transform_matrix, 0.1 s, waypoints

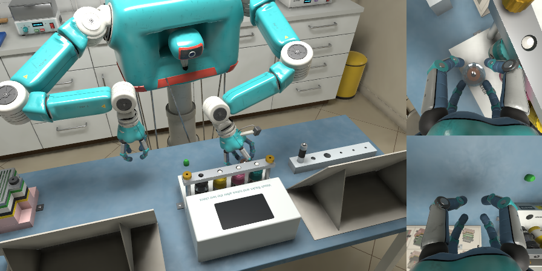R 277 -247 130, 0 0 -100, 80 59 0, 38, tips 0 -26 123, 26 0 123, 0 26 123, -26 0 123. L 414 74 90, 25 35 -90, 95 11 31, 52, tips 0 33 123, 32 0 123, 0 -33 123, -32 0 123. Base. Camera 1054 -320 838, -71 28 -65, 39 92 -2
right matrix: -0.593 0.805 -0.001 0.277 0.805 0.593 -0.004 -0.247 -0.003 -0.003 -1.000 0.130; gripper: 0.038; thumb: 0.000 -0.026 0.123; index: 0.026 0.000 0.123; middle: 0.000 0.026 0.123; ring: -0.026 0.000 0.123
left matrix: -0.206 0.945 0.253 0.414 0.929 0.107 0.354 0.074 0.308 0.308 -0.900 0.090; gripper: 0.052; thumb: 0.000 0.033 0.123; index: 0.032 0.000 0.123; middle: 0.000 -0.033 0.123; ring: -0.032 0.000 0.123
base: 0.000 0.000 0.000

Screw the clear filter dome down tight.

right matrix: -0.594 0.804 -0.005 0.278 0.804 0.594 0.001 -0.247 0.004 -0.003 -1.000 0.131; gripper: 0.039
left matrix: -0.458 0.877 0.144 0.414 0.834 0.367 0.413 0.074 0.309 0.309 -0.899 0.090; gripper: 0.036; thumb: 0.000 0.025 0.123; index: 0.026 0.000 0.123; middle: 0.000 -0.024 0.123; ring: -0.025 0.000 0.123
base: -0.001 0.000 0.000
